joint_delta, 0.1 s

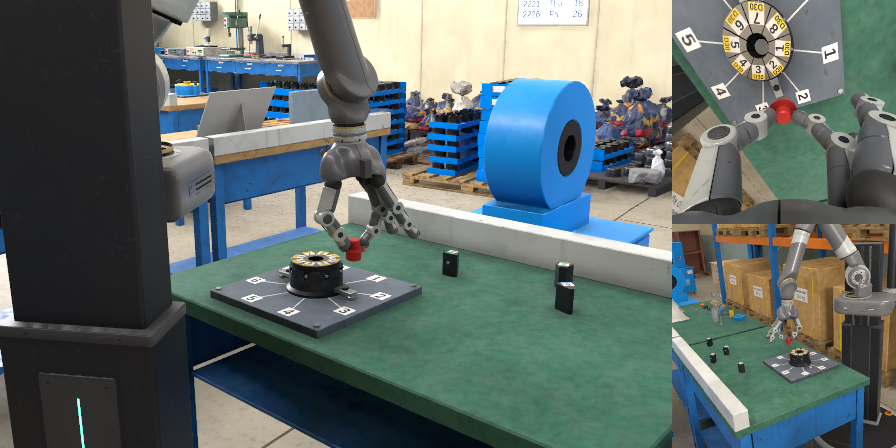R joints 71 24 18 135 -29 24 15, 281 -311 135, 2 -4 -100, 58 -81 4, 20, tips 0 -22 175, 30 95 176, 0 21 178, -30 106 171. Torso joints 836. Base. Camera -995 -504 512, 95 17 -26, 17 -98 -1

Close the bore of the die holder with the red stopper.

R417485493529510484579485t500507498i500499500m500487495r500502499 B500500500
